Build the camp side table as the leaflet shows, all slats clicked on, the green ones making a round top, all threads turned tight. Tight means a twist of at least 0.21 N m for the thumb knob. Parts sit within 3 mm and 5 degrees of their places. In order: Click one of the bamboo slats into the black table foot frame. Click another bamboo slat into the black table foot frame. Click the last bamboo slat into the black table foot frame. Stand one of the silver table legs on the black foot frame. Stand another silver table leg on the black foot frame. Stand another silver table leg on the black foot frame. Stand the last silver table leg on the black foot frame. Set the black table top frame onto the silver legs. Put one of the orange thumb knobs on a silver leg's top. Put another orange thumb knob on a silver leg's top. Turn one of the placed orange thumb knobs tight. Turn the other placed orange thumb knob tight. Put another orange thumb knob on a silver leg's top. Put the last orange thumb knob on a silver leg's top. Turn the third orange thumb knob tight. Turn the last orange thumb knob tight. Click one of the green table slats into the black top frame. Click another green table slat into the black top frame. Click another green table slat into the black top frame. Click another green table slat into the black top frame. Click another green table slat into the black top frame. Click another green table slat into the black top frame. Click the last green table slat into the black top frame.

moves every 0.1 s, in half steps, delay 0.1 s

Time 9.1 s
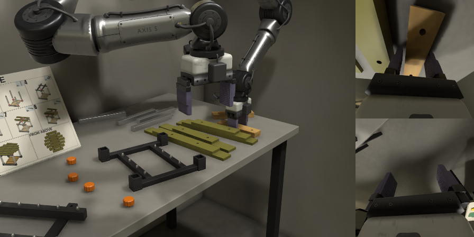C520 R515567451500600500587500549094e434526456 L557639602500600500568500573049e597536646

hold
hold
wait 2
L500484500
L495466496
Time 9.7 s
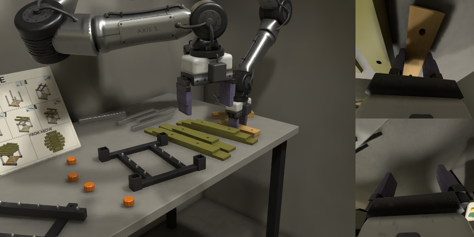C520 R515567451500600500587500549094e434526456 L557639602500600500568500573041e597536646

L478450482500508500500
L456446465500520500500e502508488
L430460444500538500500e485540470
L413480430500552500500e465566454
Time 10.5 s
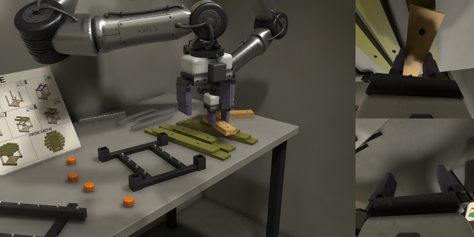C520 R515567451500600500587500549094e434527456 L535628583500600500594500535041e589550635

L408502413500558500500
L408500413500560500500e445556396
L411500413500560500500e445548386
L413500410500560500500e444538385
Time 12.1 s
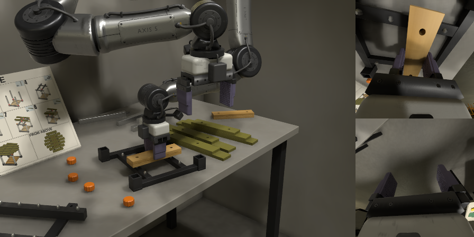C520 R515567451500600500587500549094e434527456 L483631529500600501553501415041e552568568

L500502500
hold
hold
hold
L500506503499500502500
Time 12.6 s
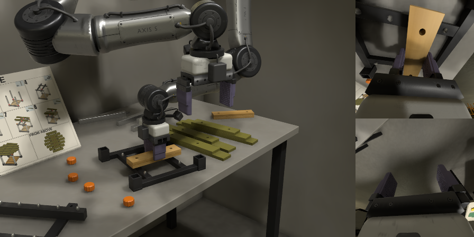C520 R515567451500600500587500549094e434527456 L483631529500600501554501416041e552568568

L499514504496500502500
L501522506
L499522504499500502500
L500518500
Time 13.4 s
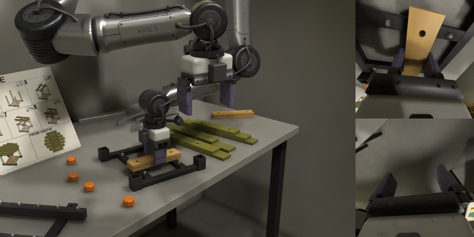C520 R515567451500600500587500549094e434527456 L483636530499600499554500416045e552569570

hold
L500492500
L500484500501500498500
L500480500
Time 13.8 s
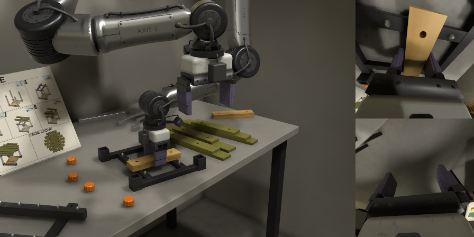C520 R515567451500600500587500549094e434527456 L483636530499600499554500416047e552569570

L500480500
hold
hold
hold
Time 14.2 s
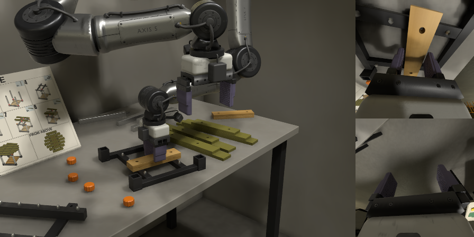C520 R515567451500600500587500549094e434527456 L483633530499600499554500416047e552569570

L500500500501500498477
hold
hold
hold
hold
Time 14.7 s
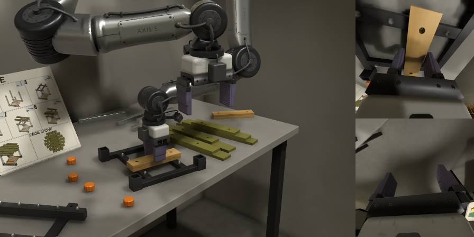C520 R515567451500600500587500549094e434527456 L483633530500600500554500416046e552569569

hold
L498502499
L497506497
L497512497
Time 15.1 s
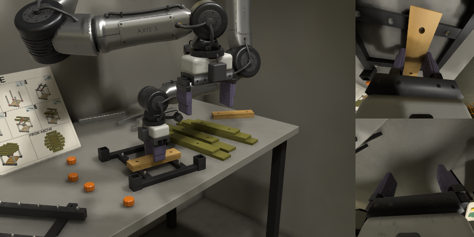C520 R515567451500600500587500549094e434526456 L483633530500600500554500416041e552569569

L497522497
L497530497
L497534497
L498530499
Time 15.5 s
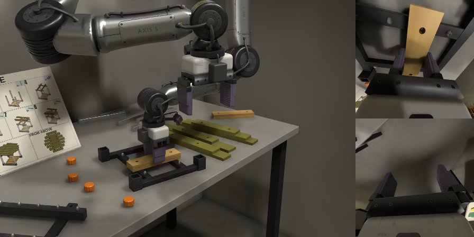C520 R516567451500600500587500549094e434526456 L482634530500600500554500416042e551569569

hold
hold
L500508500
L500492503500498500500e511500499
L513474516500480500500e522502518
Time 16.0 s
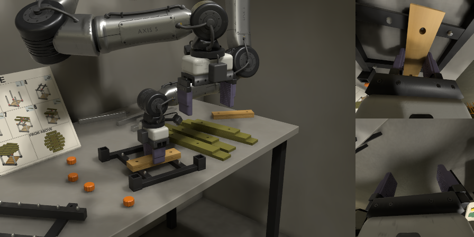C520 R515567451500600500587500549094e434527456 L482635530500600500554499416041e551569569

L532462534500460500500
L555474560500442500500
L571492578500434500510
L583502588500432500507
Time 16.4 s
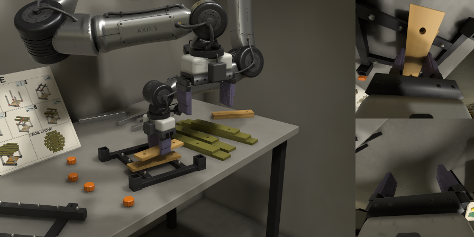C520 R515567450500600500587500549094e434527456 L488629536500600500572500431041e557570578

L589504590500436500500
L589504590500438500500e566478615
L591504588500440500500e566470610
L591502588498440499500e563460610
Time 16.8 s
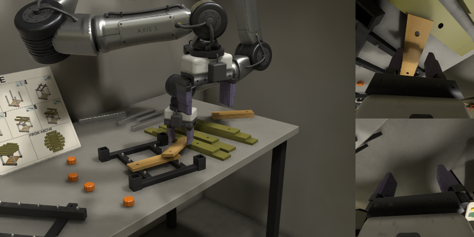C520 R515567451500600500587500549094e434526456 L505630554500600500596500470051e570568602

L592500587500442500500
L590498586500444500500
L593496585500444500500
L593494585500444500500
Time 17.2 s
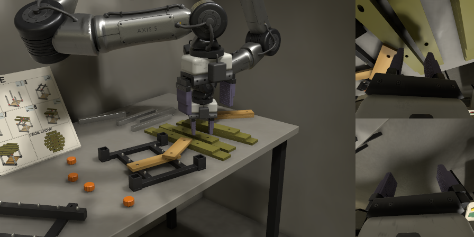C520 R515567451500600500587500549094e434526456 L524630572499600500599501512048e582559624

L593492585500442500500e558424578
L594490581500442500500e557418566
L594490578500442500500e556416558
L586492572500450500500e548420546
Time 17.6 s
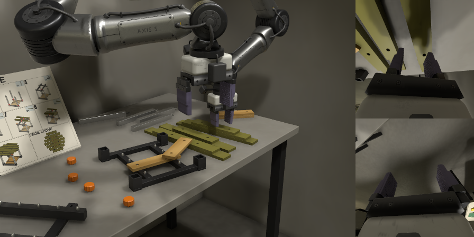C520 R515567451500600500587500549094e434527456 L543628589499600499586501551048e594543641

L574498562500460500500e539434531
L547506538500478500500
L523514516
L503512503
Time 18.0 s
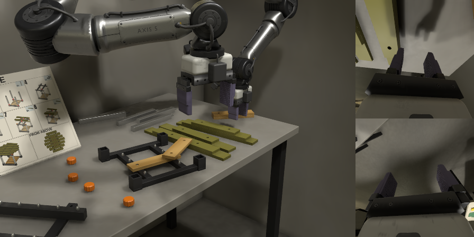C520 R515567451500600500587500549094e434526456 L558627602499600500568501573048e602530648

L500506500501500498500
hold
hold
hold
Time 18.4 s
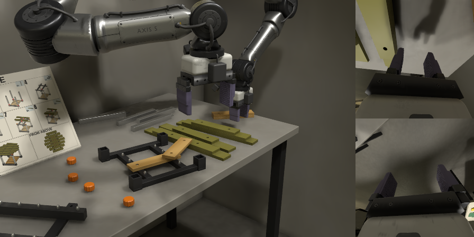C520 R515567451500600500587500549094e434526456 L558629602500600500568500573048e601530648

L498496496500500500504
L495494491500498500500
L483494476500496500500
L473494460500492500500
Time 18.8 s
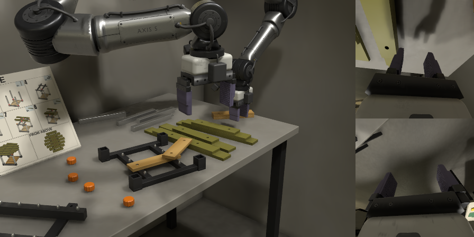C520 R515567451500600500587500549094e434526456 L558628601500600500568500573048e601530648

L462492449499492502500
L459492449500492500500
L463496457500494500500
L471498469500494500500
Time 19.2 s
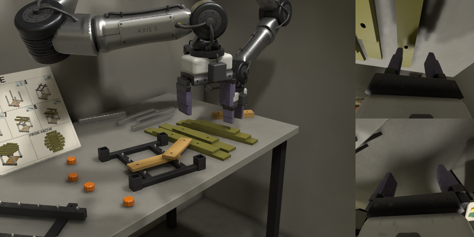C520 R515567451500600500587500549094e434526456 L550627591500600500563500577052e596537646

L484506485
L494512495
hold
L500504500
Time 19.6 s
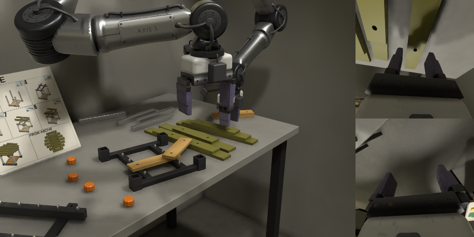C520 R515567451500600500587500549094e434526456 L547628588500600500562500579052e592542644

hold
hold
L503514500
L504532498e497512487
L505548497498502499500
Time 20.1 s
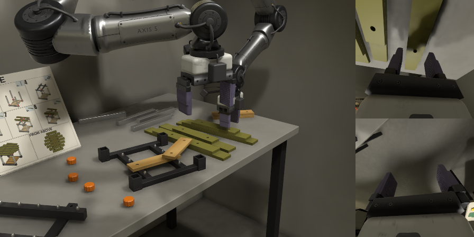C520 R515567451500600500587500549094e434526456 L548630588500600500562500579052e592542644

L504554495
L501546498
L501530498
L503514500
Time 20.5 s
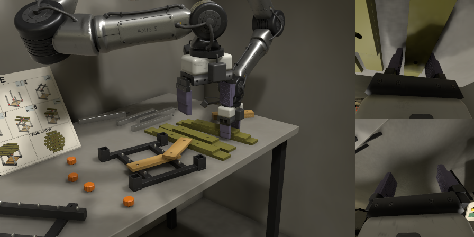C520 R515567451500600500587500549094e434527456 L548640587500600499563500578052e589546641

hold
hold
L499500502500500500480
hold
hold
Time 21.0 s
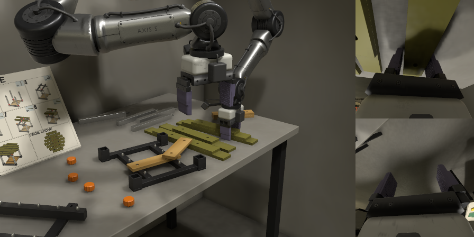C520 R515567451500600500587500549094e434527456 L548641587500600499563500578052e589547641

hold
hold
hold
hold
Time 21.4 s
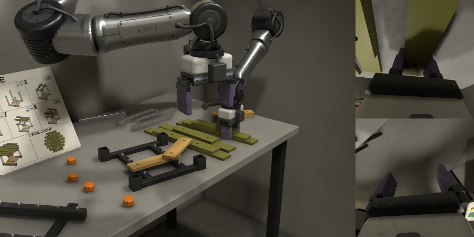C520 R515567451500600500587500549094e434527456 L548641587500600499563500578042e588547641

hold
L498482499
L497464497500506500500
L479444494503524500500
L457434483503544500500
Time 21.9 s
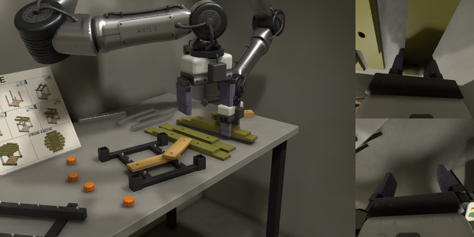C520 R515567451500600500587500549094e434527456 L548636587501600499565500576042e589546641

L426444471503560500500e492528465
L403462461503570497500e470550448
L392478452504570495500
L389486447504568495500
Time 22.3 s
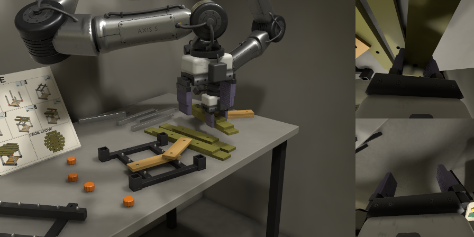C520 R515567451500600500587500549094e434527456 L532626581503600500591497541042e588550635

L391492443503566497500
L394494440501568496500e432558409
L397496437501566496500e431552401
L397496433501566496500e428544395
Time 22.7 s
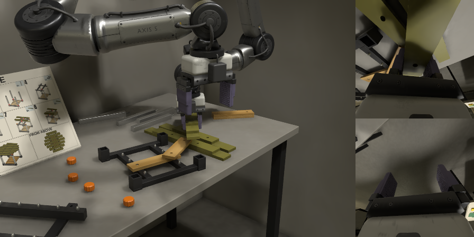C520 R515567451500600500587500549094e434526456 L510625569507600499600493493042e574563619

L398496428501566496500e427534393
L402496427499568494500e429522391
L408498423498570496500e433514389
L413502423498570496500e439504391
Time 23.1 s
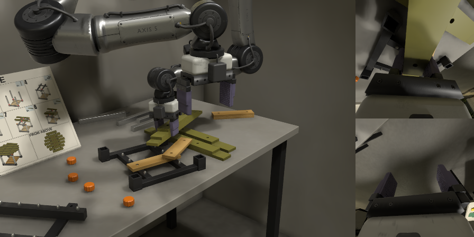C520 R515567451500600500587500549094e434526456 L490624554509599494585489448042e560571597

L427512428497564497500
L444520442498554499500
L468524466500534500500
L487520487
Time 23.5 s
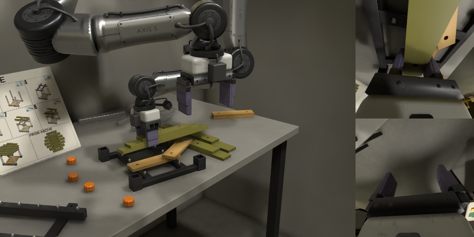C520 R515567450500600500587500549094e434526456 L476628541507599489555487417042e549571578

L500514500
L502508501
L500504500
L500502500
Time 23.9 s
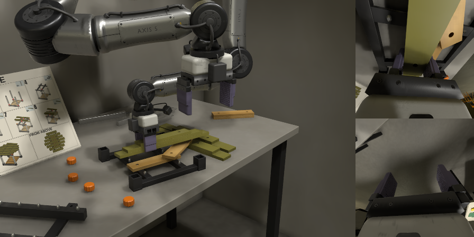C520 R515567451500600500587500549094e434527456 L476631540506599489553487416042e547570576

hold
hold
L500500500501502498500
hold
hold
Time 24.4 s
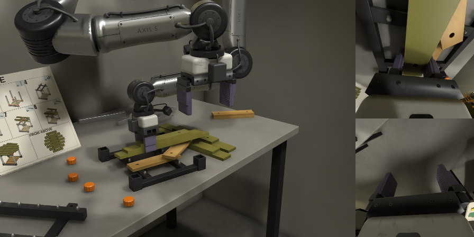C520 R515567451500600500587500549094e434527456 L476631540506599489553487416042e547570576

hold
L500484500500496500500
L500470500500490500500
L502468501503470500500
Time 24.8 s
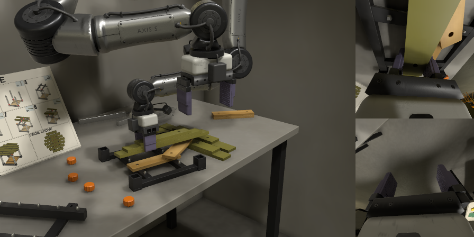C520 R515567451500600500587500549094e434527456 L475629540506599489554487417042e547570576

L505476504503444500500
L507488508503424503500e479506545
L510496510505414504500e480506551
L511502509505412507500e479504555
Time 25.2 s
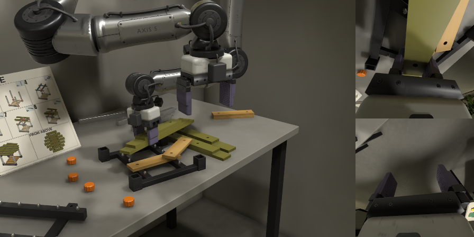C520 R515567451500600500587500549094e434527456 L476625541508599494583490446042e544571582

L511504509502412507500e475502560
L511504512502412507500e475498562
L512504510501410508500e475496562
L514502508499410507500e475494562
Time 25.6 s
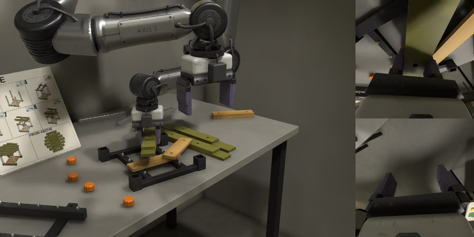C520 R515567451500600500587500549094e434527456 L478626542505600500600495498042e539572594

L514502508497412507500e475492562
L512502510497412507500e473490563
L515502510495412506500e470486563
L517502508495410506500e465484562
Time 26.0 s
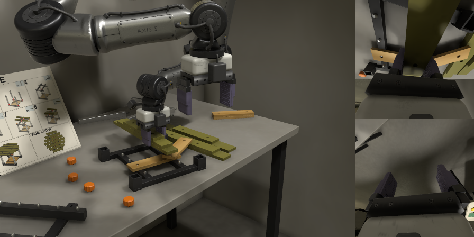C520 R515567451500600500587500549094e434526456 L482627544499600499576502565042e534570607

L515502507493412505500e462480560
L515502507492410504500e458476556
L517502508490412502500e454472550
L517506508492412501500e449472544
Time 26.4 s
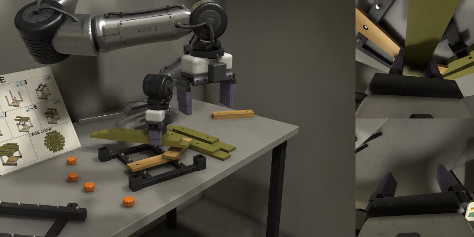C520 R515567451500600500587500549094e434527456 L485628546499600492521508597042e526566618

L515508507493412499500e444472534
L511516506496416499500
L509522505496426499500
L506524502497454500500
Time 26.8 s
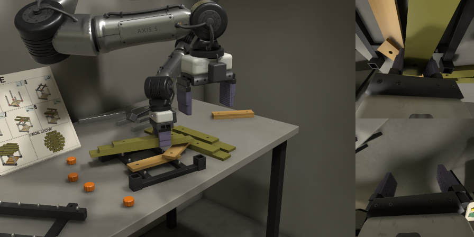C520 R515567451500600500587500549094e434527456 L488631548505599489462512592042e515560625

L502518501497480500500
L500514500499494502500
L500512500
L502514501500500503500
